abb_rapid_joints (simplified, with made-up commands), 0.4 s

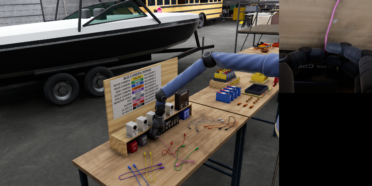R joints 89 41 -126 75 -51 1 65, 886 -464 34, 13 -7 -99, 48 88 0, 4, tips 0 -14 158, 15 10 159, -15 14 161. Torso joints 909. Base. Camera 553 1134 1012, 26 -90 -35, -97 -26 -5
MoveAbsJ [89.4,41.3,-125.6,74.7,-51.4,0.6,65.5], v10, fine, tool0;
g_MoveTo 3.5;
Set_thumb [0.0,-14.4,158.4];
Set_index [15.2,9.8,159.3];
Set_middle [-15.2,13.6,160.6];
Set_torso [908.7];
Set_base [0.0,0.0,0.0];

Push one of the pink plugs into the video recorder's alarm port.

MoveAbsJ [89.8,41.5,-125.4,75.5,-51.8,0.2,66.0], v10, fine, tool0;
g_MoveTo 24.1;
Set_thumb [0.0,-23.3,159.0];
Set_index [15.2,21.8,160.3];
Set_middle [-15.2,24.5,160.0];
Set_base [0.4,-0.2,0.0];
